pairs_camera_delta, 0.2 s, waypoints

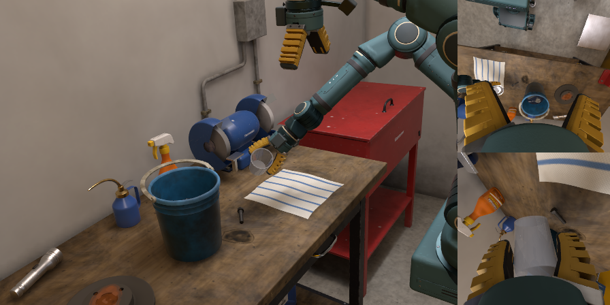R 101 27 1369, -68 69 24, 65 72 -24, 60. L 154 -183 895, 11 90 42, -61 39 -69, 87. Camera 758, -11 -90 -41

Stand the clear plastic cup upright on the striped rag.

R: position x=+25 y=+9 z=+22 rotation rx=-9.0 ry=+3.2 rz=-1.0 grip=-14 | L: position x=+0 y=+0 z=+0 grip=+1
